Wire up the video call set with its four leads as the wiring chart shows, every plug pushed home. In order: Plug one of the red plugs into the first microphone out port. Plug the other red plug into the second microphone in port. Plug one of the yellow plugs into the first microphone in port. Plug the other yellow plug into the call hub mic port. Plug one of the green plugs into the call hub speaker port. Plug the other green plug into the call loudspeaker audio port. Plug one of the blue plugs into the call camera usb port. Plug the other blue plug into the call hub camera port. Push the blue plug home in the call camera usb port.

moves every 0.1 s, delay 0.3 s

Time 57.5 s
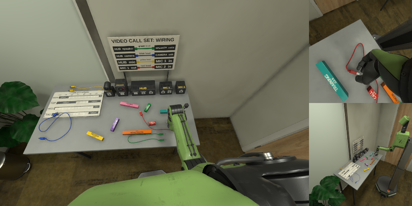C556 R529696346475576559531565430016t515531625i524562626m506562625r490540562e541631264 E491557

Rr500500501
R502495497502497500500m500499500
R508487492507492499500
R513483486510489498500
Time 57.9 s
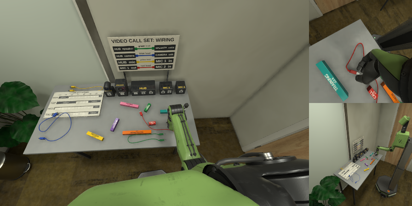C556 R529696346474576559531565430015t515532625i523562626m506562625r490540565e541631264 E491557

R514483484511488497500
R514486484510487496500
R514489484509487495500
R514491484509487495500
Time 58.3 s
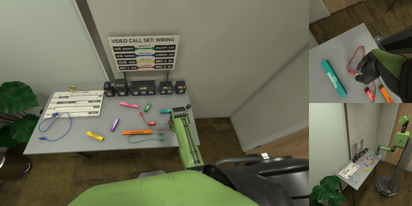C556 R532690342469571564540571441015t515532625i523562626m506561625r490540566e546633252 E491557

R515493484508487494500
R514494484507487493500
R514495485506487493500
R513497486505486493500
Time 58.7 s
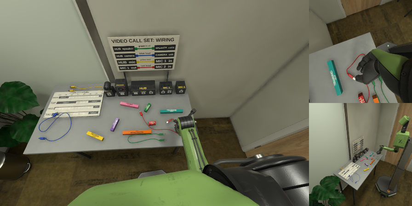C556 R538685335461564566555574461015t515532625i523562626m506561625r490540566e553632239 E491557

R513498487505486492500
R509498491504490494500
R504499496501495497500
R501500499500499499500
